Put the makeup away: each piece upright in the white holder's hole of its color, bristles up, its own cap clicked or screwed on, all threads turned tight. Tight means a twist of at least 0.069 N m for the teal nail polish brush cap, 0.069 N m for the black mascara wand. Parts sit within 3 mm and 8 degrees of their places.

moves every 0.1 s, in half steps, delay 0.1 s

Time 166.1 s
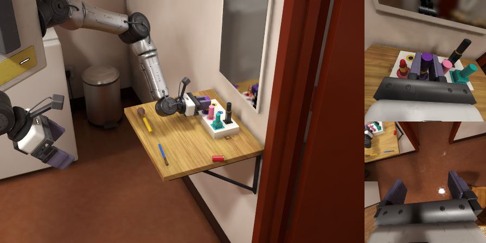C536 R434675469562573528538504407094e338684436 L528773666592512538539500408021e454701684

hold
L500500500
hold
L500502500
L500512500
L500522500
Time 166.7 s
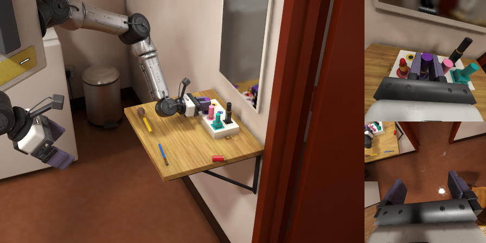C536 R434675469562573528538504407094e338684436 L528774666592512538539500408021e453702684

L500526500
L498528499
L498530499500500504500
hold
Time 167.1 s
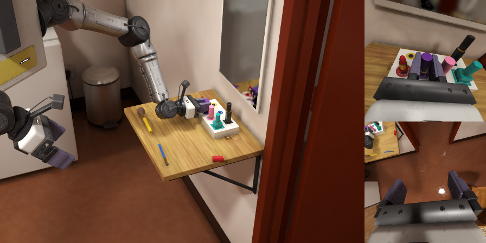C536 R434675469562573528538504407094e338684436 L527776666592510539539499408021e453704682

hold
L498524499
L498514499
L498500499
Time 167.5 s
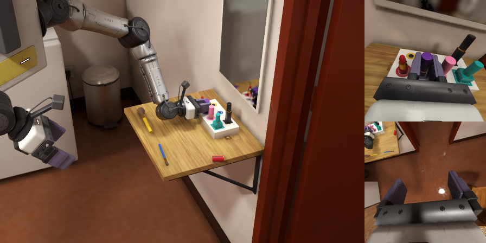C536 R434675469562573528538504407094e338684436 L528776666592509539539500408021e453705682

L498490499
L498482499
L500480500
L500486500
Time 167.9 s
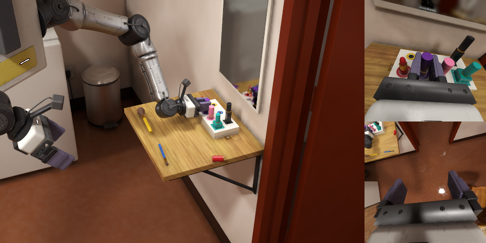C536 R434675469562573528538504407094e338684436 L528775666591512539539500408021e453702684

L500492500
hold
hold
hold
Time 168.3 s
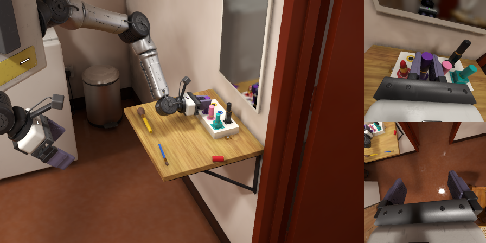C536 R434675469562573528538504407094e338684436 L528772666591513539539500408021e453701685

L500510500499500502500
L500520500
L498522499
L498516499
L498510499
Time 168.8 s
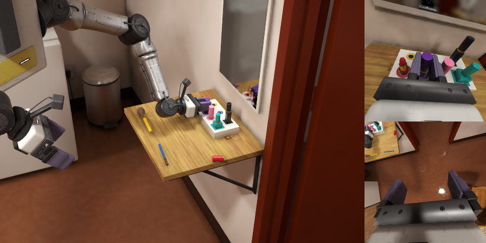C536 R434675469562573528538504407094e338684436 L528775666591513539539500408021e453703683

hold
hold
L500504500499500502510
hold
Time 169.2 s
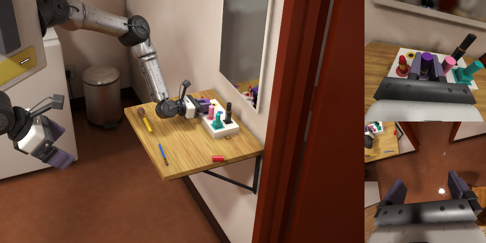C536 R434675469562573528538504407094e338684436 L528776666591513539539500408021e453703683

hold
hold
hold
L499498502
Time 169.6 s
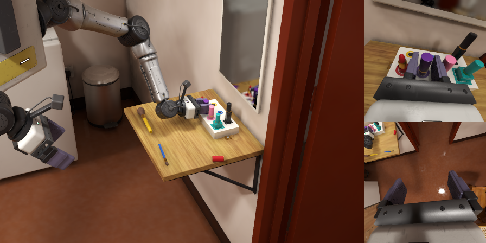C536 R434675469562573528538504407094e338684436 L528777666591514538539500408031e453704683

L490498497
L476496489
L459488478485496499500
L446478469459490496500
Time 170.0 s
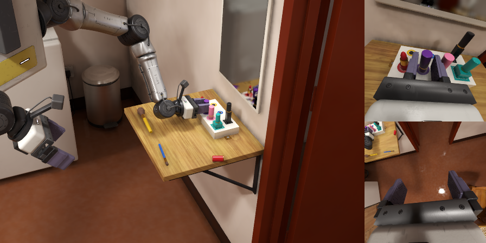C536 R434675469562573528538504407094e338684436 L524776665591514539539499408031e453703684

L444470461436484493500e495468527
L450470453421478492500
L459474446413470490500
L461478441411464489500
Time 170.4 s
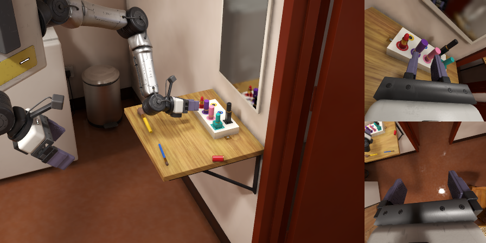C536 R434675469562573528538504407094e338684436 L513770656587529540549456425031e451698689

L464482440415460489500
L470486438417456490500
L472488437420452489500
L472490437422448488500
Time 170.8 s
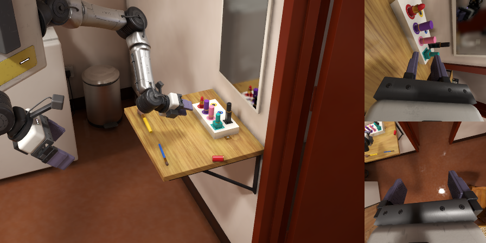C536 R434675469562573528538504407094e338684436 L506766643578548541558421481031e450698689

L472492437424444489500
L472494437429440489500
L474496438431436488500e498540470
L475498437435432490500
